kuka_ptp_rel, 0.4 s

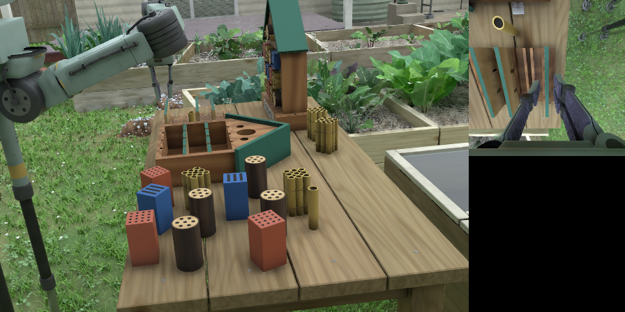R joints 9 109 -82 109 110 -91 12, 527 342 130, 0 0 -100, -100 1 0, 24. Torso joints 618. Base. Camera 638 -1190 505, 6 93 -37, 99 -9 -7

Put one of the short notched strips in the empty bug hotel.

PTP_REL {A1 -3.53, A2 0.02, A3 -1.37, A4 -3.33, A5 -0.45, A6 0.15, A7 -0.53}
SET_torso({t1 1.6})
